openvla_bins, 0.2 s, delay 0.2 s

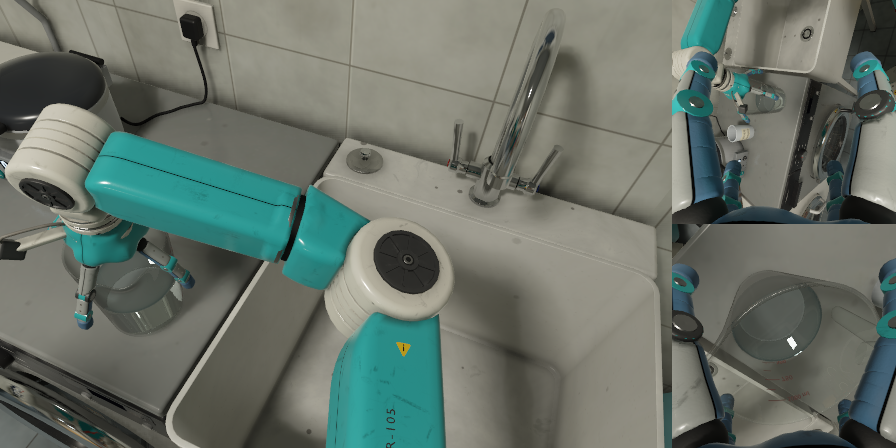R -259 44 583, -17 45 88, 30 -82 48, 126, tips 0 -83 117, 88 0 114, 0 89 113, -83 0 117. L -372 108 215, 59 11 80, 48 75 -46, 126, tips 0 73 123, 73 0 123, 0 -73 123, -73 0 123. Camera 899, 3 -65 -76

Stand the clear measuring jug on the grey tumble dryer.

129 117 115 128 128 128 255 128 128 128 128 128 128 128 128 128 128 128 128 128 128 128 128 128 128 255 128 128 128 128 128 128 128 128 128 128 128 128
